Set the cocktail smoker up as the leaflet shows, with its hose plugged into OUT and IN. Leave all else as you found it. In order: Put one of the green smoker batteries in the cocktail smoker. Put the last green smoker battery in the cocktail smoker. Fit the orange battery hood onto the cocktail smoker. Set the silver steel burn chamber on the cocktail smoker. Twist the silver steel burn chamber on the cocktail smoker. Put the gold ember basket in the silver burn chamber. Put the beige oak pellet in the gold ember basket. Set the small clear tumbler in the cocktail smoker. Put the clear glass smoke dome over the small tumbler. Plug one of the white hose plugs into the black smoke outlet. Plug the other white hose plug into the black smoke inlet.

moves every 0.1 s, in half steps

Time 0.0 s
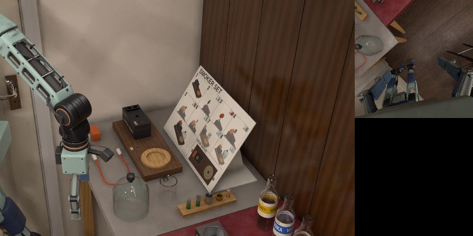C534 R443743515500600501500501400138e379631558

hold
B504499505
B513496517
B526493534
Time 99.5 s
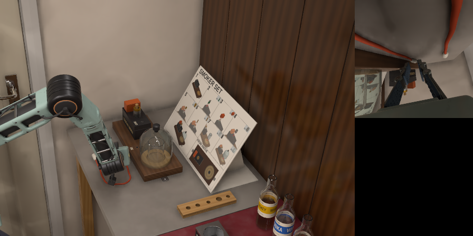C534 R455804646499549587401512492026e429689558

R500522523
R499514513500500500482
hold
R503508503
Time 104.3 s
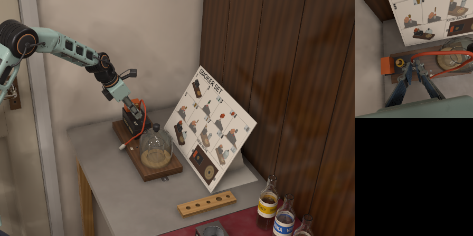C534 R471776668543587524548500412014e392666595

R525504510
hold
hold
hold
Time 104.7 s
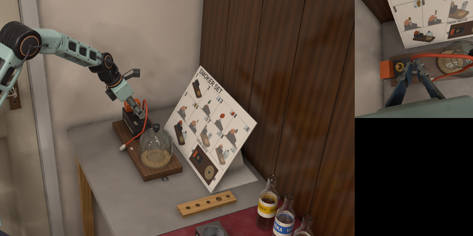C534 R473776669544587524548500412014e394668596

hold
hold
hold
hold
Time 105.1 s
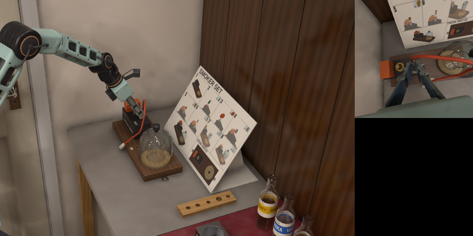C534 R473776669544587524548500412014e394668596

hold
hold
hold
hold
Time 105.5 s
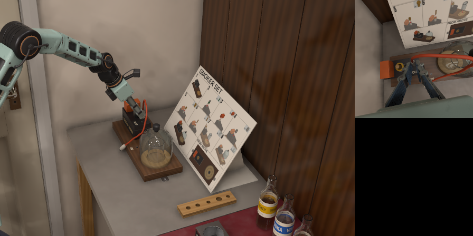C534 R473776669544587524548500412014e394668596

hold
hold
hold
hold
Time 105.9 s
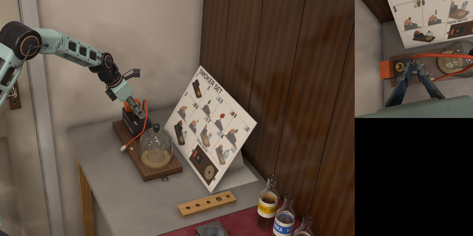C534 R473776669544587524548500412014e394668596

hold
hold
hold
hold
R501502502501500502500
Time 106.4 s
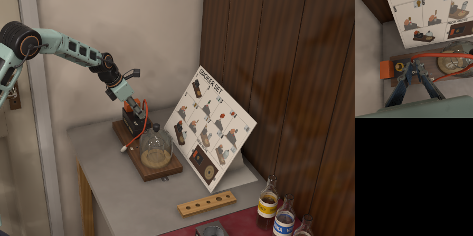C534 R473776669544587524548500412014e394668596

R499504502500500506500
R498508501
R498510501
R500514500
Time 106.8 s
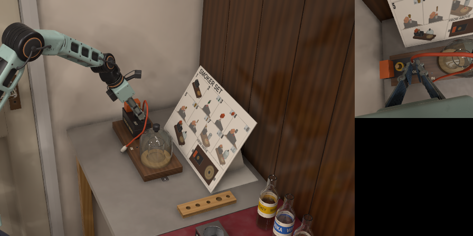C534 R473778670541588524548501412014e396669596

R500518500
R500516500
hold
hold
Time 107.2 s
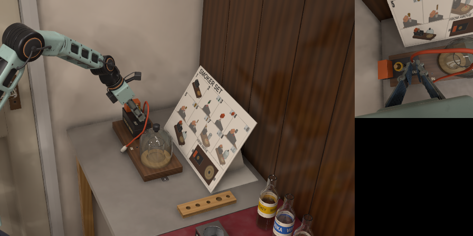C534 R473779669542588524548501412014e396669597

R498520499
R498532499499500502500
R497544497497500505500
R495552495494500508500
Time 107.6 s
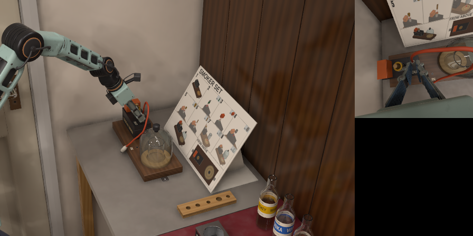C534 R473781669543587525548502412014e396670598

R495562495
R494570493
R494558493492500508500
hold
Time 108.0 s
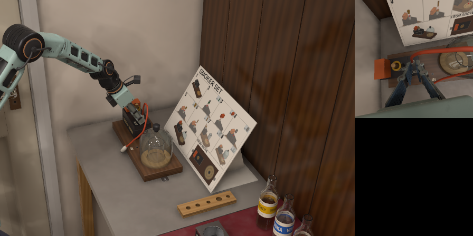C534 R473783669543587525548501412014e396671599

hold
R498532499496500507500
R501510502499500504500
R501500502
